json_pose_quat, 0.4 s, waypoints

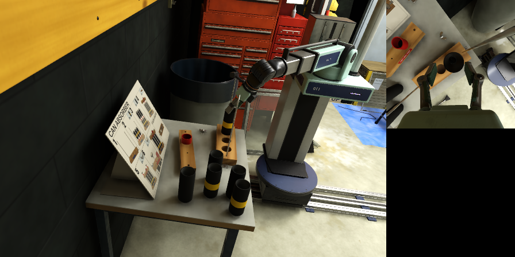R 458 -516 180, -25 -36 -90, -82 57 0, 62. Camera 1521 -625 731, -84 -5 -54, -12 99 9
{"arm": {"position": [0.458, -0.516, 0.180], "rotation": [0.198, 0.453, -0.864, 0.102], "gripper": 0.062}}

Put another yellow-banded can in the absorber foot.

{"arm": {"position": [0.590, -0.479, 0.189], "rotation": [0.138, 0.652, -0.737, 0.116], "gripper": 0.065}}
